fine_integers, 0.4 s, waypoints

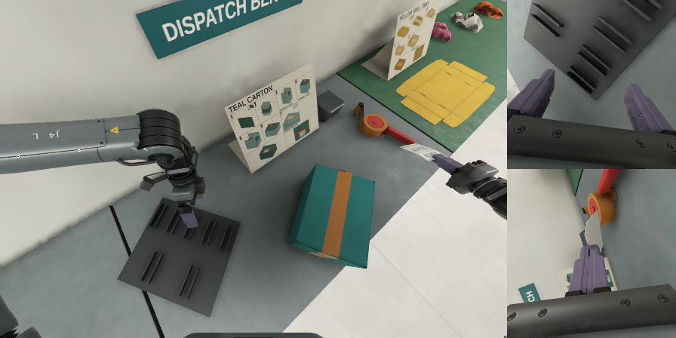R 511 -639 171, 90 22 -37, -36 -8 -93, 0. L 341 178 163, -41 -2 -91, 91 9 -41, 94. Base. Head 0 64. Camera 222 0 688, 44 0 -90, 0 -100 0
51147,-63931,17134,-16096,12752,-8557,21,34075,17778,16295,-18938,-20743,4275,9400,0,0,0,-12,11201

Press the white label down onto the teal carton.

51164,-63909,17113,-16102,12742,-8543,29,34059,17795,16290,-18944,-20755,4272,9400,-3501,4988,-2494,-15,11202
